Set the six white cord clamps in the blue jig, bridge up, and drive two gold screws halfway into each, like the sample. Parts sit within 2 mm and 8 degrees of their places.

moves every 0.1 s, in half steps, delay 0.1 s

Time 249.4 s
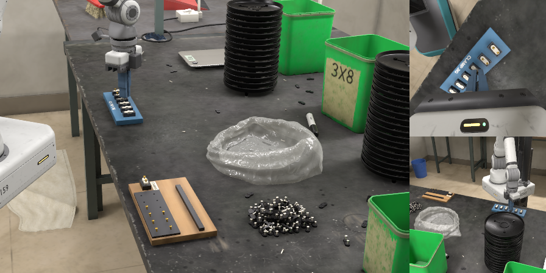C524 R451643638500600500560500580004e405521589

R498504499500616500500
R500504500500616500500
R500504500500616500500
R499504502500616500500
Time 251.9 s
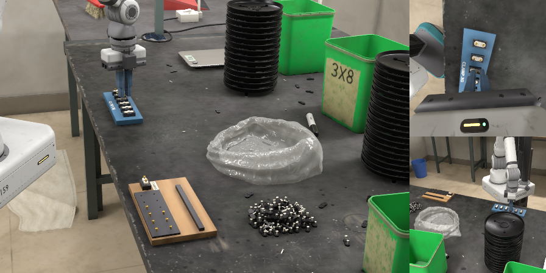C524 R451643638500600500570500572009e404520589

R500500500500378500500
R500498500500378500500
R500500500500380500500
R498500499500380500500
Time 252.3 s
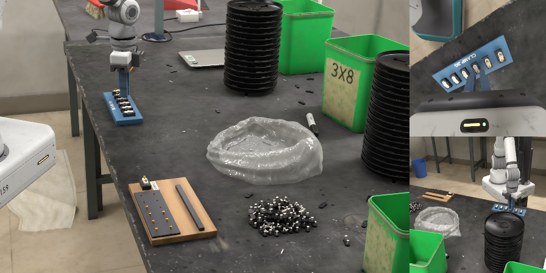C524 R451643638500600500489500599009e404520589

R500500500499380502500
R500500500499380502500
R500500500500378500500
R500500500500378500500
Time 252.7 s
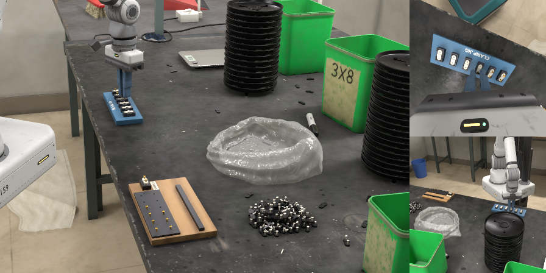C524 R451643638500600500416500555009e404521589

R500498500500380500500
R500500500500380500500
R500500500502380501500
R500500500502386501500
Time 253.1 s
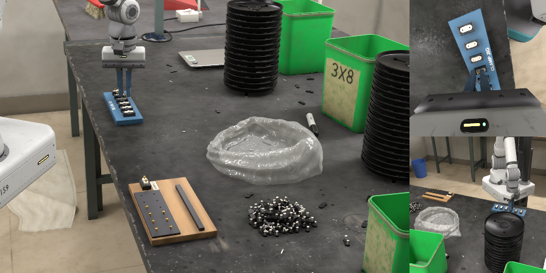C524 R451643638500600500405500470009e404521589

R500500500500428500500
hold
R500500500500496500500
hold
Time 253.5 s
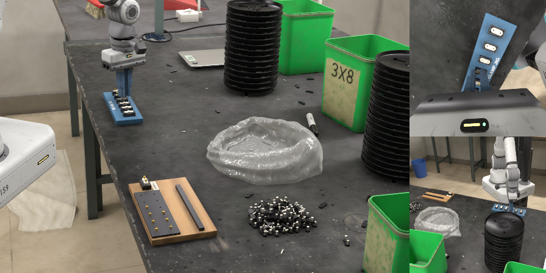C524 R451643638500600500426500433009e404521589

hold
R500498500500452500500
R500498500500402500500
R500500500500380500500
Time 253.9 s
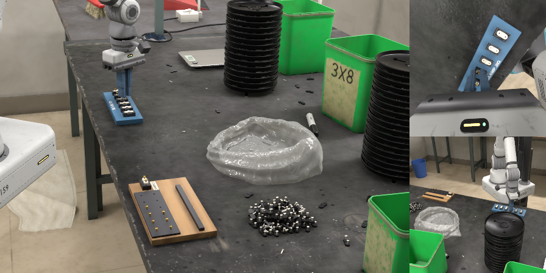C524 R451643638500600500453500412009e404520589

R500502500500380500500
R500502500500380500500
R500500500500386500500
R500500500500416500500
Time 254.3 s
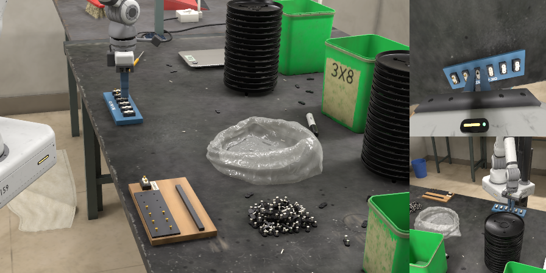C524 R451643638500600500536500407009e404521589

R500500500500452500500
R498500499500480500500
hold
hold
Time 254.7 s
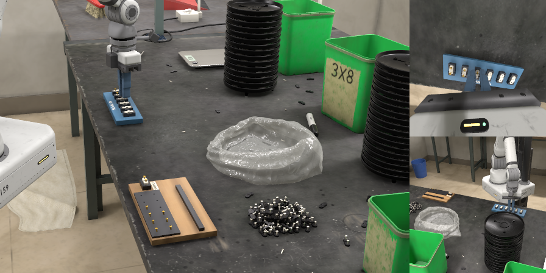C524 R451643638501600500556500417009e404521589

hold
R500500500500500500491
hold
hold
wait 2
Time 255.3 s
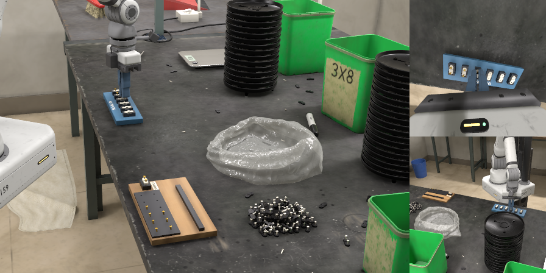C524 R451643638501600500556500417004e404521589

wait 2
R500502500
R500504500500526500500
R500504500500570500500
R500504500500602500500
R500504500500614500500
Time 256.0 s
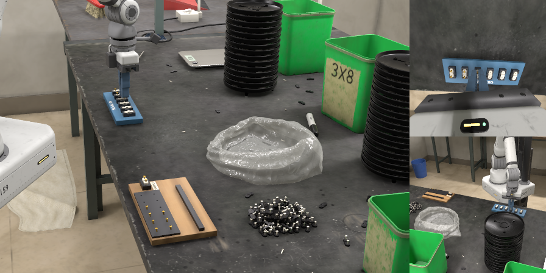C524 R451643638500600500527500404004e404521589

R500504500500616500500
R500504500500616500500
R500504500500614500500
R500504500500614500500
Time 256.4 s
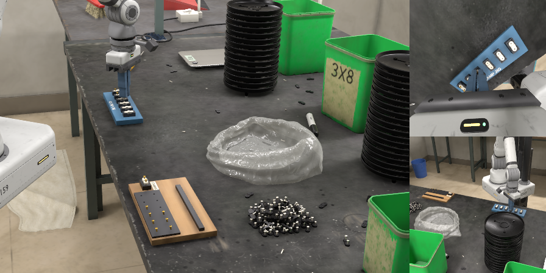C524 R451643638500600500447500415004e405521589

R500504500498616499500
R500504500498616499500
R500504500500616500500
R500504500500616500500
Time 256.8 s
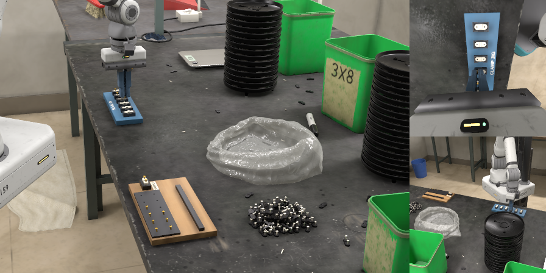C524 R451643638501600500402500482004e405521589

R500504500500616500500
R498504499500616500500
R498504499500616500500
R498504499500616500500
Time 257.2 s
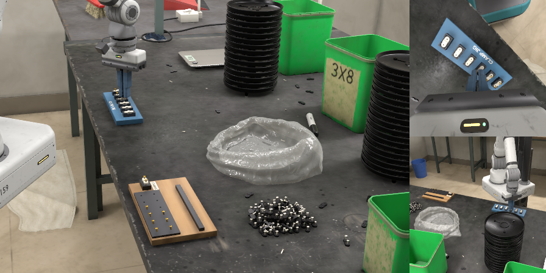C524 R451643638500600500421500561004e405521589

R498504499500616500500
R500504500500616500500
R500504500500614500500
R500504500500614500500
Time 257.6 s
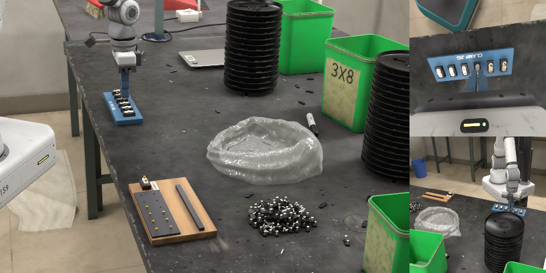C524 R451643638500600500492500600004e405521589

R499504502500616500500
R499504502500616500500
R499504502500616500500
R499504502500616500500
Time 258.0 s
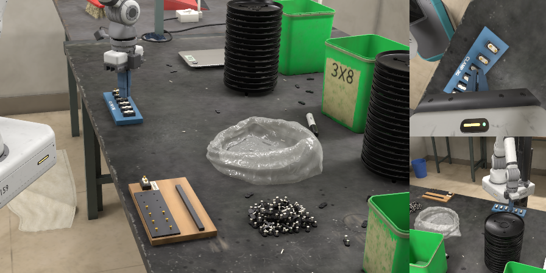C524 R451643638500600500568500573004e405521589

R500504500500616500500
R500504500501616498500
R500504500501616498500
R500504500500616500500
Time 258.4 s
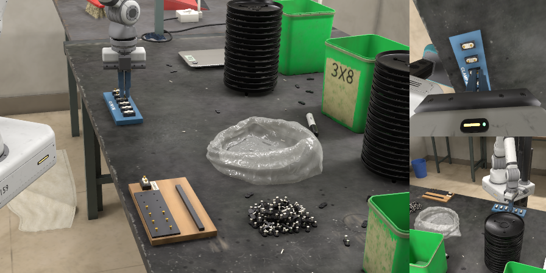C524 R451643638500600500600500498004e405521589

R500504500500590500500
R500504500500546500500
hold
hold
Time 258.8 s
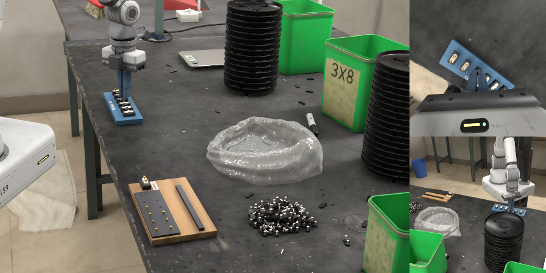C524 R451643638500600500586500449004e405521589

R500502500
R500500500500502500510
R500500500500502500506
hold
hold
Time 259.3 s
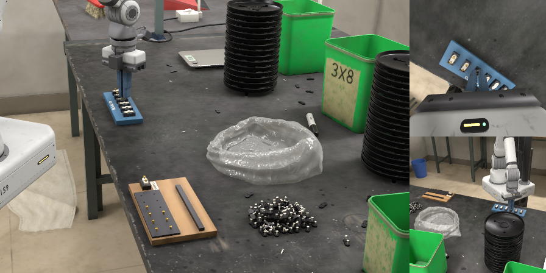C524 R451643638500600500586500449009e405521589

R500500500500492500500
R500498500500450500500
R500496500500406500500
R500498500500384500500
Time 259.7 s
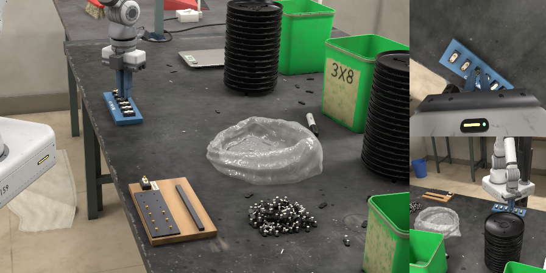C524 R451643638500600500596500471009e404521589

R500500500500380500500
R500500500500380500500
R500500500500380500500
R500500500500378500500
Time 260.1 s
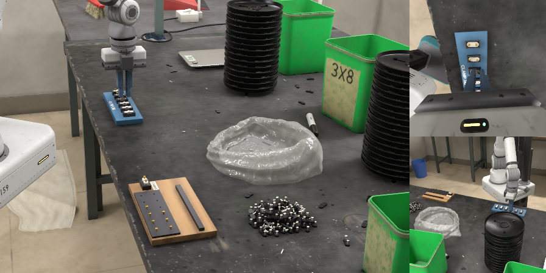C524 R451643638500600500584500554009e404521589

R500500500499378502500
R500500500499380502500
R500500500502380501500
R500500500502378501500
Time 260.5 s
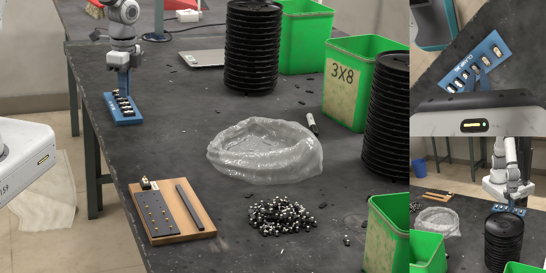C524 R451643638500600500511500599009e404521589

R500498500500378500500
R500500500500380500500
R500500500500380500500
R500500500500380500500
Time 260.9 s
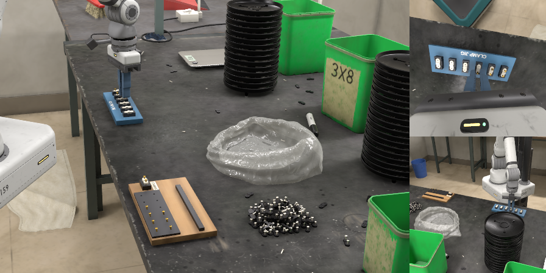C524 R451643638500600500430500572009e404521589

R499500502500380500500
R500500500500378500500
R500500500500378500500
R500500500499380502500
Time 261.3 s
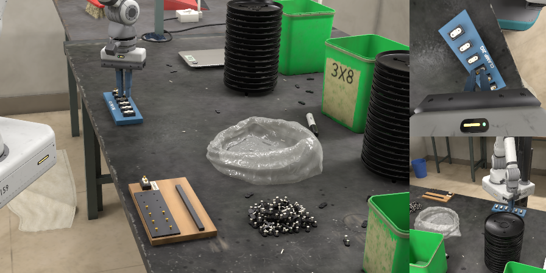C524 R451643638500600500400500491009e404521589

R500498500499380502500
R500500500500380500500
R500500500502378501500
R500500500502378501500
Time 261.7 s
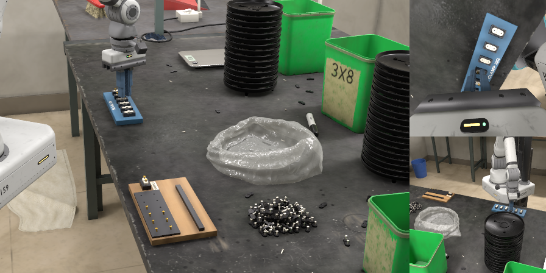C524 R451643638500600500443500418009e405521589

R500500500500380500500
R498500499500380500500
R500500500500386500500
R500500500502416501500
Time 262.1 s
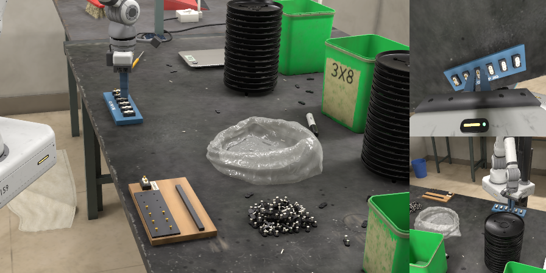C524 R451643638500600500527500404009e405521589

R500500500500452500491
R500500500500480500500
R500500500
hold
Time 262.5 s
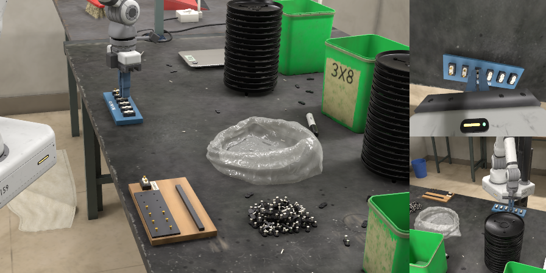C524 R451643638500600500556500417004e405521589

hold
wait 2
R500502500
R500504500500508500500
R500504500500546500500
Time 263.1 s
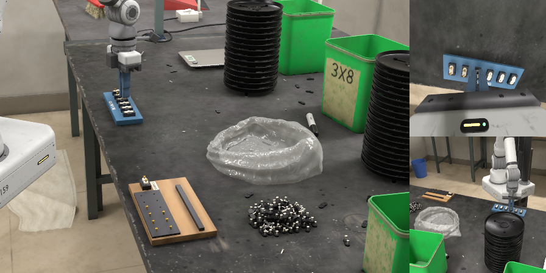C524 R451643638500600500554500416004e405521589

R500504500500588500500
R500504500500610500500
R500504500498616499500
R500504500498616499500
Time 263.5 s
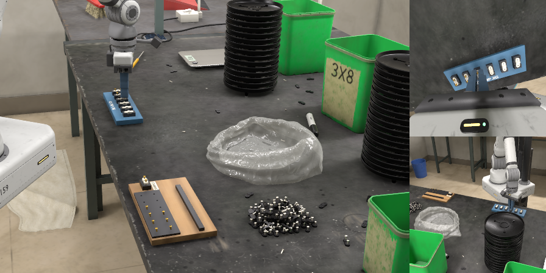C524 R451643638500600500486500401004e405521589

R500504500500616500500
R500504500500616500500
R500504500500616500500
R500504500500614500500
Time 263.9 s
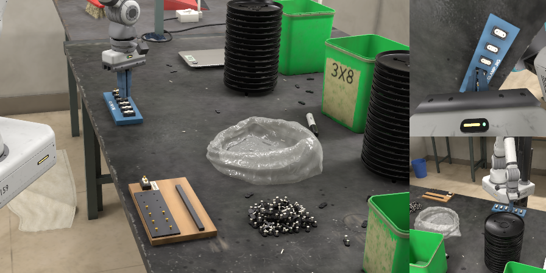C524 R451643638500600500417500444004e405521589

R500504500500614500500
R500504500498616499500
R500504500498616499500
R500504500500616500500
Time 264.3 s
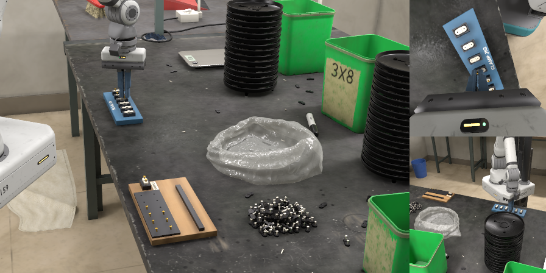C524 R451644638501600500403501524004e405521589

R500504500500616500500
R500504500500616500500
R500504500500616500500
R500504500500616500500
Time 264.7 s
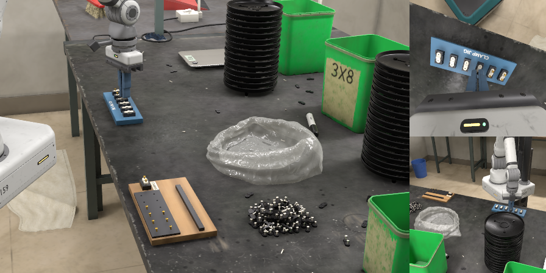C524 R451644638500600500452500588004e405521589

R499504502500616500500
R499504502500616500500
R499504502501614498500
R500504500501614498500
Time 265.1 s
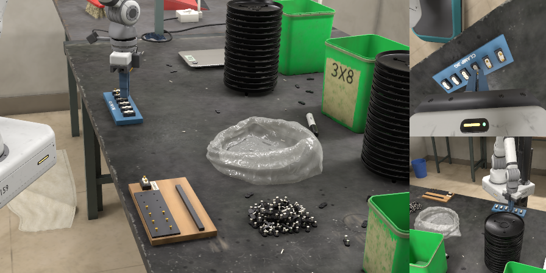C524 R451644638500600500533500594004e405521589

R500504500500616500500
R500504500500616500500
R499504502500616500500
R499504502500616500500
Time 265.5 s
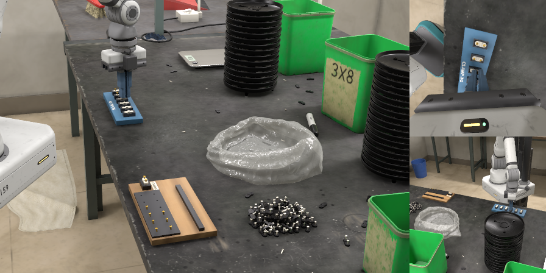C524 R451644638500600500592500539004e405521589

R499504502500616500500
R500504500500616500500
R500504500500608500500
R500504500500570500500
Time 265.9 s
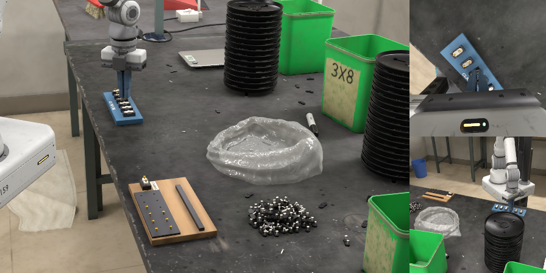C524 R451644638500600500592500460004e405521589

hold
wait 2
R500502500
R500500500500502500510
R499500502500502500506
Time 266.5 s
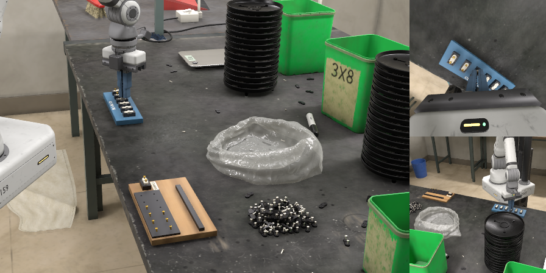C524 R451644638500600500586500449004e405521589

hold
hold
R500500500500492500500
R501498498500450500500
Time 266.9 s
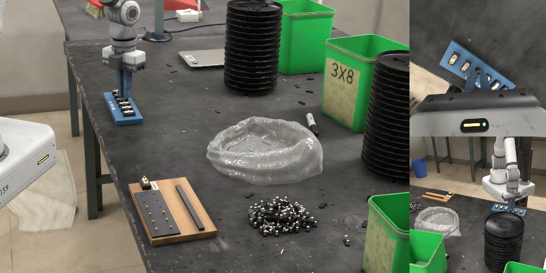C524 R451644638500600500587500451009e405521589

R500498500500406500500
R500498500500384500500
R500498500500380500500
R500500500502380501500
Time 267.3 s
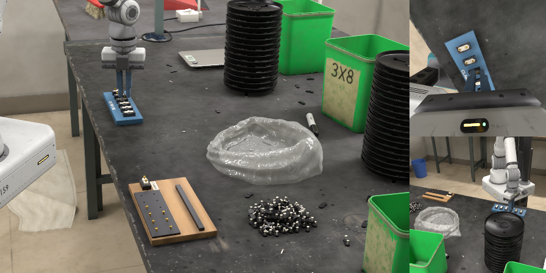C524 R451643638500600500597500525009e404521589

R500500500502380501500
R500500500500380500500
R500500500500378500500
R500500500500378500500
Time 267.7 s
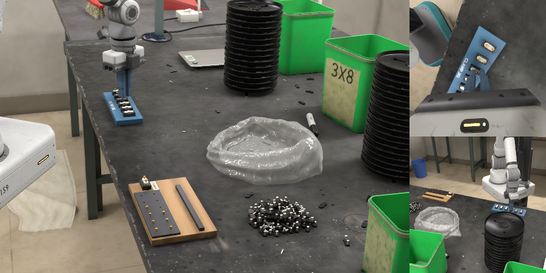C524 R451643638500600500543500591009e404521589

R500500500500380500500
R500500500500380500500
R500500500499380502500
R500500500499380502500
